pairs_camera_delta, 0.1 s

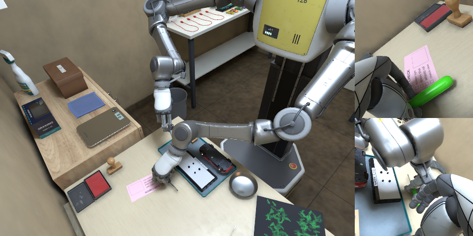R -37 16 911, 8 71 70, -5 70 -71, 48, tips 14 24 134, 25 88 136, 7 89 136, -11 43 71. L -49 241 861, 8 71 70, 76 -50 42, 5, tips 17 -35 122, 19 -64 123, 7 -48 68, -11 -46 60. Base. Camera 777, -8 -71 -70

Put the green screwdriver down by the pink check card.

R: position x=+0 y=+0 z=+0 grip=-1 thumb thumb_x=+0 thumb_y=+1 thumb_z=-1 index index_x=+0 index_y=+0 index_z=+0 middle middle_x=-1 middle_y=+1 middle_z=+1 ring ring_x=+0 ring_y=+0 ring_z=+0 | L: position x=+1 y=+2 z=+3 rotation rx=+0.1 ry=-0.2 rz=+0.2 grip=-5 thumb thumb_x=-1 thumb_y=-12 thumb_z=-4 index index_x=+2 index_y=+11 index_z=-5 middle middle_x=+0 middle_y=+1 middle_z=+1 ring ring_x=+0 ring_y=+0 ring_z=+0 | base forward=+0 left=+0 turn_left=+0.0
